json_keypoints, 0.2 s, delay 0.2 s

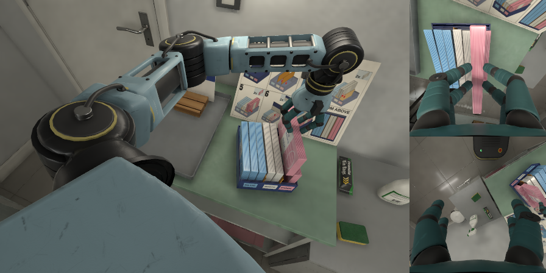R 440 -166 406, 0 0 -100, 0 100 0, 112, tips 19 -66 131, 19 66 131, -19 66 131, -19 -66 131. L 520 174 202, 0 0 -100, 73 -69 0, 17, tips 19 16 130, 19 -17 131, -19 -17 131, -19 16 130. Base. Head 51 54. Camera 100 57 640, 36 45 -81, 78 -62 0
{"right": {"points": [440.0, -165.6, 526.1, 440.1, -231.4, 406.0, 440.1, -99.7, 406.1], "thumb": [18.6, -65.9, 131.1], "index": [18.6, 65.7, 131.2], "middle": [-18.6, 65.7, 131.2], "ring": [-18.6, -65.7, 131.2]}, "left": {"points": [520.3, 173.6, 321.7, 533.5, 161.4, 201.7, 506.7, 186.6, 201.8], "thumb": [18.6, 16.1, 130.4], "index": [18.6, -16.9, 130.7], "middle": [-18.6, -16.9, 130.5], "ring": [-18.6, 16.1, 130.3]}, "base": [0.0, 0.0, 0.000], "head": [0.898, 0.951]}

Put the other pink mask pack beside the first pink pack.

{"right": {"points": [440.0, -165.6, 526.0, 440.1, -231.5, 406.1, 440.1, -99.8, 406.0]}, "left": {"points": [520.5, 173.5, 254.0, 528.0, 166.4, 133.9, 512.1, 181.3, 134.0], "thumb": [18.6, 6.6, 127.0], "index": [18.6, -1.9, 125.1], "middle": [-18.6, -2.0, 125.1], "ring": [-18.6, 1.6, 124.7]}}
